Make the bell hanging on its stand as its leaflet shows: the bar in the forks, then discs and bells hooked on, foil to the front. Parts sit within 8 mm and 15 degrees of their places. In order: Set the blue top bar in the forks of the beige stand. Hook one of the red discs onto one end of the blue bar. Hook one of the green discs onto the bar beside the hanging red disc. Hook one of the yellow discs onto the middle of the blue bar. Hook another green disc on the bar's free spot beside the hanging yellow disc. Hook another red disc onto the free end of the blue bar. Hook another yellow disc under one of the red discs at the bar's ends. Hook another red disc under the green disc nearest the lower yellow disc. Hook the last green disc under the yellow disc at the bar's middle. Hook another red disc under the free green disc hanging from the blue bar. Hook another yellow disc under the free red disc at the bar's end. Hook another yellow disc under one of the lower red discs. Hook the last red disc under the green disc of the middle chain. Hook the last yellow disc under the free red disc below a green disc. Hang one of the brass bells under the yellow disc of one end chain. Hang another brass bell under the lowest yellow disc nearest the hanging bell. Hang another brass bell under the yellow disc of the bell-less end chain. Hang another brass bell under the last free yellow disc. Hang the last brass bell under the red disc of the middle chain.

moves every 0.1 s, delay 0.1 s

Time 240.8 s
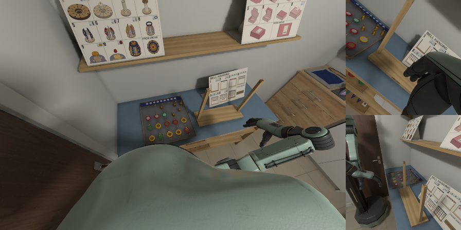C558 R621659313500600500467500594115t519487648i527625649m505626650r484626645e562638261

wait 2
Ri501500500m501500500r500488501
Ri502500500m502500500r500451492
Ri503500500m502500500r502430465
Rm502500500r503439437
Rr504471444
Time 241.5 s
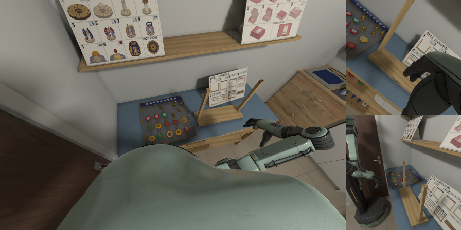C558 R621659313500600500467500594115t519487648i530625649m507626650r483564625e562638261

hold
Rr500500491
Ri500499500
R499497501501502500500t500504501i500494501m500496500
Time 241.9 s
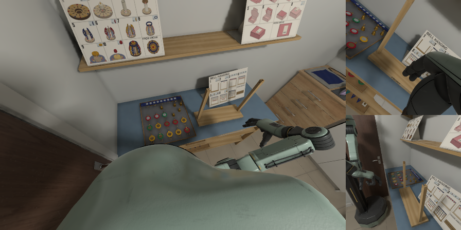C558 R621659313500600500467500594115t519487647i530625649m508626650r487548580e562638261

R497492503501505499500t500507501i500491501m500493500
R494486506502509499500t500510501i500489500m500490500
R491481508504513499500t500510500i500489500m500489500
R490478509504515498500t500510500i500490500m500489500
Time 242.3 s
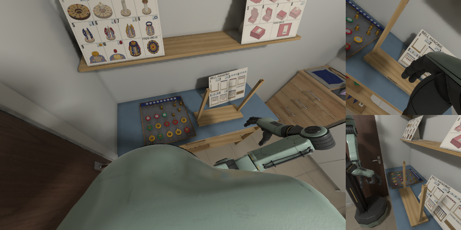C558 R619653315502600504480497598097t520497649i530612650m508615650r487548580e559641260

R490476510505516498500t500511500i501490500m500489500
R489475510505516498500t500511500i500489500m500489500
R489475510505517498500t500511500i500490500m500489500
R489475510505517498500t500510500i500496500m500495500
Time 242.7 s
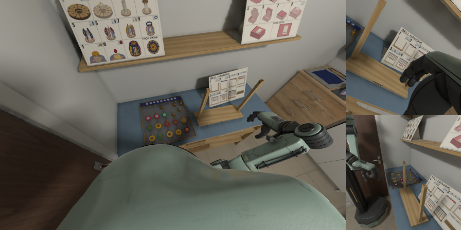C558 R615644319506599509502491600074t520509649i531600650m508603650r487548580e554645261

R488475510506516498500t500503500i500497500m500495500
R488475510506516498500t500503500m500496500
R489475509506516499500t500502500i500497500m500498500r500500499
R489476509506516499500t501515498i500492499m500493498r500500497
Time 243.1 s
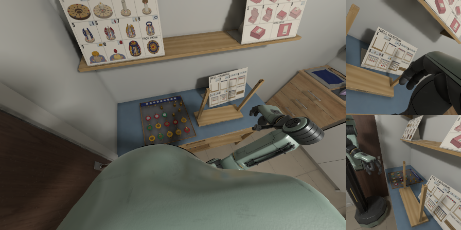C558 R610632324513598515527482595062t520515649i530596650m508596650r487548580e549647263

R488476509506516498500t500501500i500499500m500499500r499500500
R488475508506517498500i500502500r500500501
R488475508506517498500
R488476508506516498500
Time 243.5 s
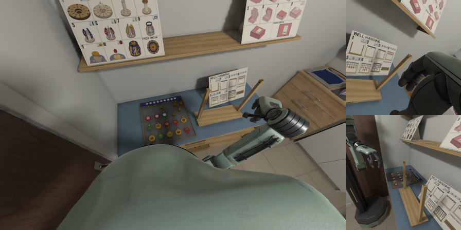C558 R605621328519596521550472582057t520518649i531594650m508595650r486548580e545648268

R488477507506515498500
R489479506506513498500
R491482505505511499500
R493486504504509499500
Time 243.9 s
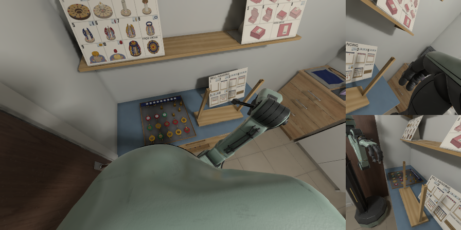C558 R601611331527593525565464566059t520517649i531595650m508595650r487548580e542647274

R495490503503507499500
R497494502502504499500
hold
hold
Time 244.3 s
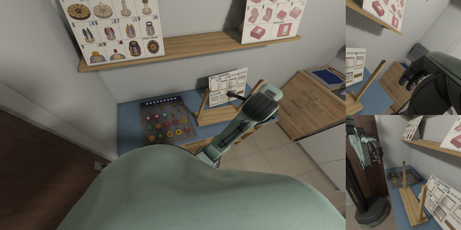C558 R599607332530592526571460558059t520517649i531595650m508595650r487548580e541647276

hold
B500500501
B500500505
B500500511
B500500516
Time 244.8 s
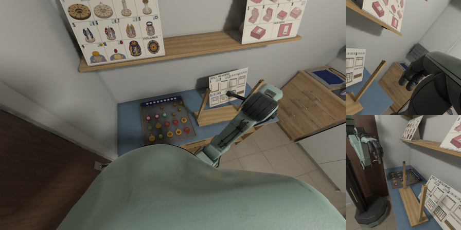C558 R599607332530592526570460559059t520517649i531595650m508595650r487548580e540647276

B500500521
R499500501 B500500526
B500500531
R499500500 B500500535
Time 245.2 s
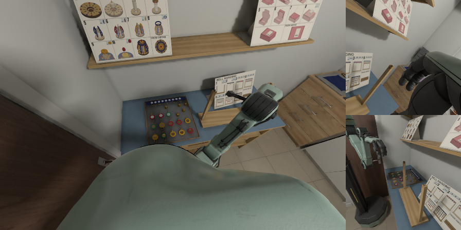C558 R599607332530592526570460559059t520517649i531595650m508595650r487548580e540647277

R499500500 B500500539
B500500543
B500500548
B500500552
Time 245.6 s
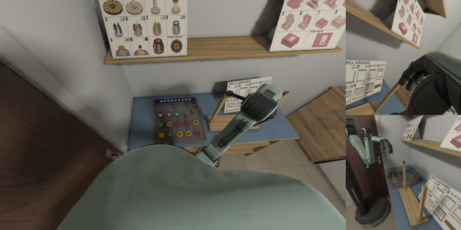C558 R599607332530592526570460559059t520517649i531595650m508595650r487548580e539647277

B500500555
B500500557
R499500500 B500500560
B500500563
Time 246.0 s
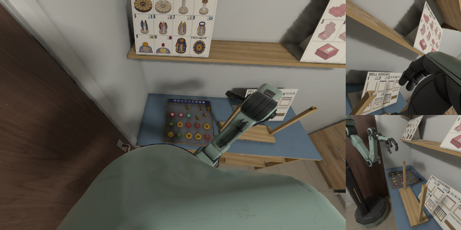C558 R599607332530592526570460559059t520517649i531595650m508595650r487548580e539647277

B500500565
B500500567
B500500568
B500500569
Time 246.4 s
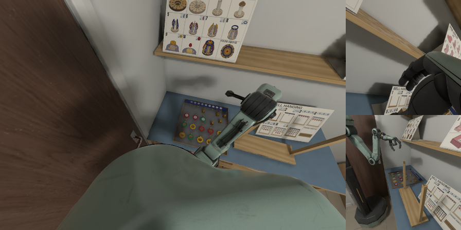C558 R599608332530592526570460559059t520517649i531595650m508595650r487548580e539647277

B500500569
B500500569
B500500569
B500500569
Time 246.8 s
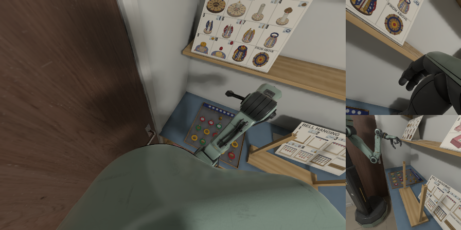C558 R599608332530592526570460559059t520517649i531595650m508595650r487548580e539647277

B500500568
B500500566
B500500565
B500500562
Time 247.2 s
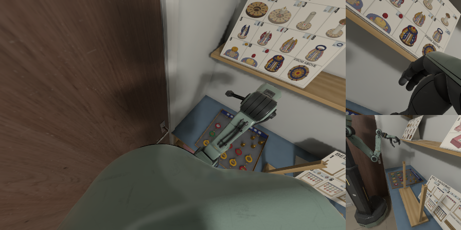C558 R599607332530592526570460559059t520517649i531595650m508595650r487548580e539647277

B500500560
B500500558
B500500554
B500500550
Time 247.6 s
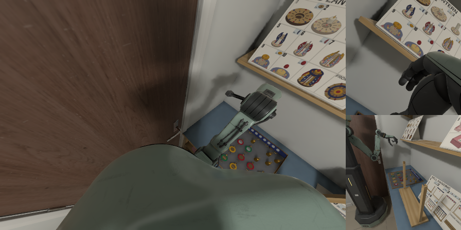C558 R599607332530592526570460559059t520517649i531595650m508595650r487548580e539647277

B500500547
B500500543
B500500539
B500500534
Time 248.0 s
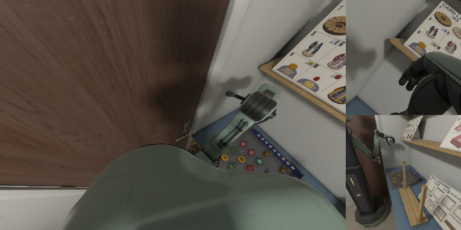C558 R599607332530592526570460559059t520517649i531595650m508595650r487548580e540647276

B500500530
R501499499 B500500525
B500500520
B500500515
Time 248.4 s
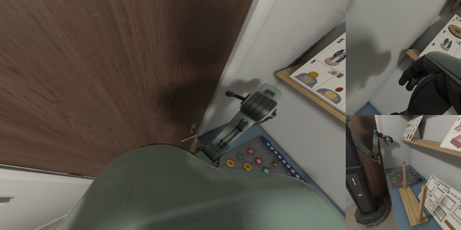C558 R599607332530592526570460559059t520517649i531595650m508595650r487548580e540647277

B500500510
hold
B495500501
B485500499
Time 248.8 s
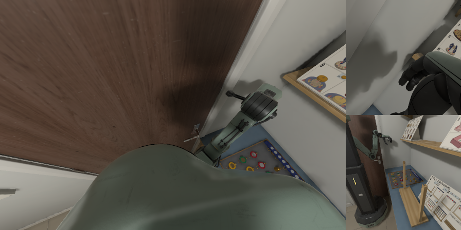C558 R599607332530592526570460559059t520517649i531595650m508595650r487548580e541647276

R501500497 B472500499
B461500499
B453500499
R501499497 B449500499
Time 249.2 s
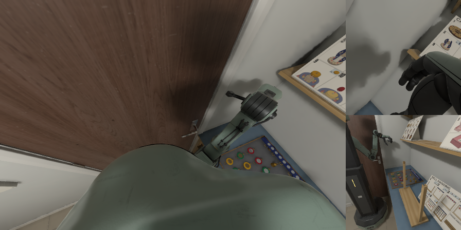C558 R599607332530592526570460559059t520517649i531595650m508595650r487548580e540647276

B448500499
B453500499
B461500499
B472500499
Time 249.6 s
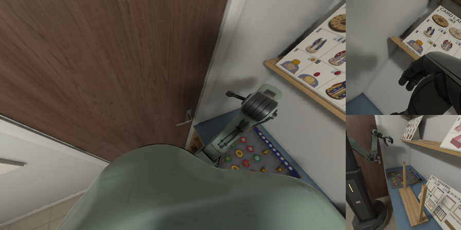C557 R599607332530592526570460559059t520517649i531595650m508595650r487548580e540647277

B484500499
B495500499
B500500495
B501500489
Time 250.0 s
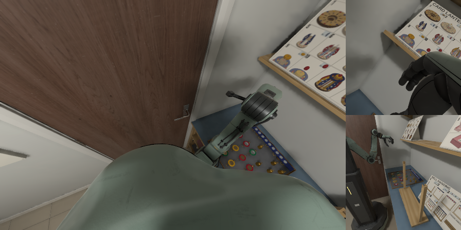C558 R599607332530592526570460559059t520517649i531595650m508595650r487548580e541647276

B501500482
B500500476
R501499498 B500500470
B500500465
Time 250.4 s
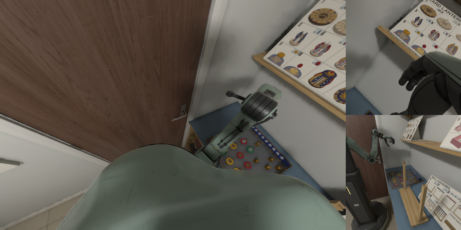C558 R599607332530592526570460559059t520517649i531595650m508595650r487548580e541647276

R500500501 B500500460
B500500455
B500500451
B500500447
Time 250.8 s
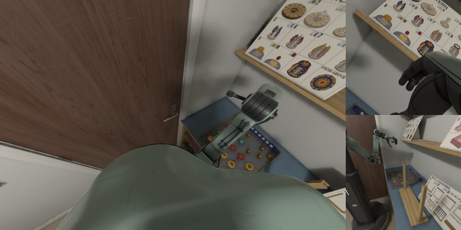C558 R599607332530592526570460559059t520517649i531595650m508595650r487548580e542647275

R500500499 B500500444
B500500440
B500500437
B500500435
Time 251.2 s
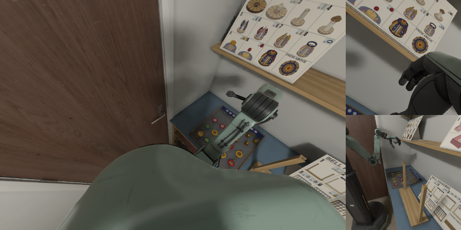C558 R599607332530592526570460559059t520517649i531595650m508595650r487548580e542647275

R501500499 B500500434
B500500432
B500500431
B500500431
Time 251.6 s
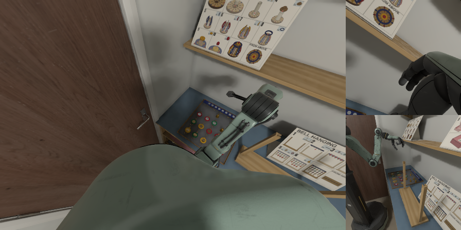C558 R600607332530592526570460559059t520517649i531595650m508595650r487548580e542647275

B500500432
B500500433
B500500435
B500500436
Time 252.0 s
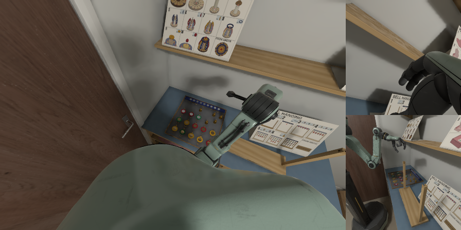C558 R600607332530592526570460559059t520517649i531595650m508595650r487548580e542647275

B500500439
B500500442
B500500446
R499500500 B500500449
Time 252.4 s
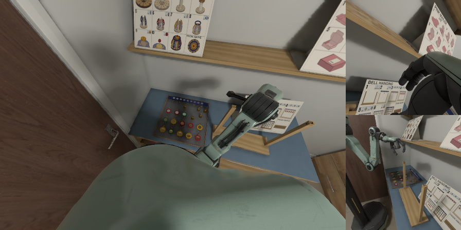C558 R600607332530592526570460559059t520517649i531595650m508595650r487548580e542647275

B500500454
B500500458
B500500464
B500500469
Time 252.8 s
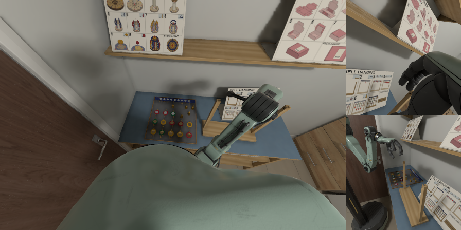C558 R599607332530592526570460559059t520517649i531595650m508595650r487548580e541647275

R499500501 B500500474
B500500480
B500500487
R499499500 B500500492
